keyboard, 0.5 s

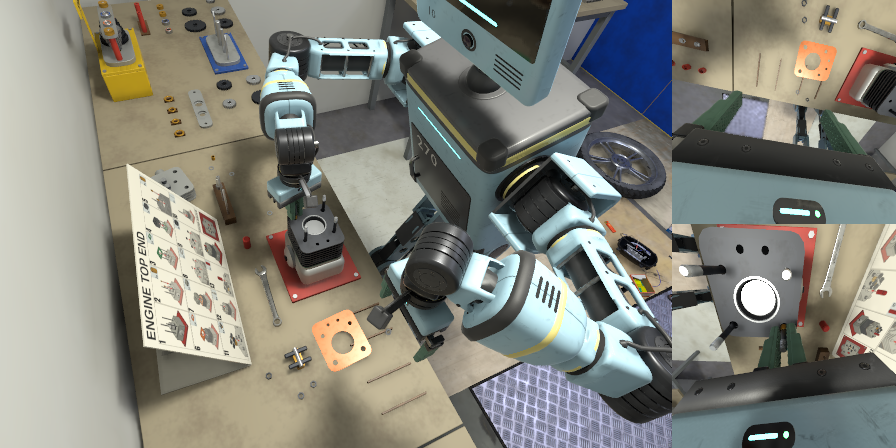R -34 745 573, 0 100 0, -78 0 -63, 10. L 167 631 262, 0 100 0, -40 0 92, 110. Base. Camera 920, 7 81 59, 100 -8 0

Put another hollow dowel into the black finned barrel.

R> f12 x10
